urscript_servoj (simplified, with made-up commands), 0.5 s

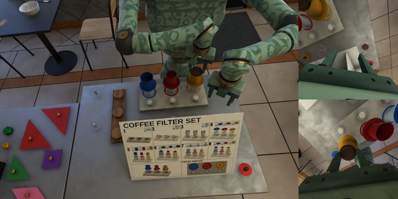R joints 88 5 -83 103 126 -121 -28, 358 48 179, 0 0 -100, -22 -97 0, 47. L joints 91 25 -80 85 127 -121 71, 522 121 197, -1 0 -100, 49 87 0, 66. Torso joints 368. Base. Camera 912 -77 838, -51 -11 -85, -6 99 -9
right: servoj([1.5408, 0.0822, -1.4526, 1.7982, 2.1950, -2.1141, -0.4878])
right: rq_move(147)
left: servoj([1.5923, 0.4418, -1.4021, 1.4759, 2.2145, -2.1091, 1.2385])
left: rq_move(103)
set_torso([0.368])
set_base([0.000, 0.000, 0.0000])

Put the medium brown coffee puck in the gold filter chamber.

right: servoj([1.5318, 0.0802, -1.4570, 1.7966, 2.1844, -2.1100, -0.4897])
right: rq_move(117)
left: servoj([1.5808, 0.4719, -1.3952, 1.5081, 2.2023, -2.0979, 1.2326])
set_base([0.000, 0.000, -0.0001])
